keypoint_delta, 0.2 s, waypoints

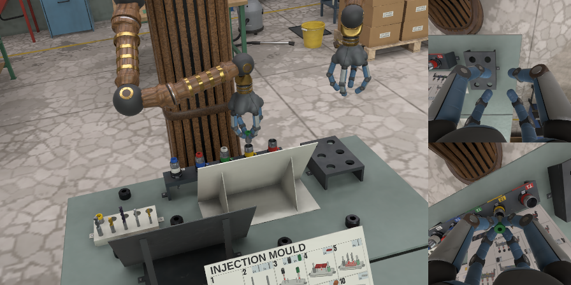R 47 854 1421, 1 100 0, 55 0 -83, 19, tips 0 -19 178, 19 0 178, 0 20 178, -19 0 178. L 453 756 1535, 0 100 0, 53 0 85, 58, tips 0 39 179, 39 0 179, 0 -38 179, -39 0 178. Base. Camera 1884, -5 53 85, 100 10 0

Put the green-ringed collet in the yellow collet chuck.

R500512501508499487491499512t500518489i474498484m501473483r526501483 L500500500497500496502500504t500500499i500500500m500500500r501500500 B500500500
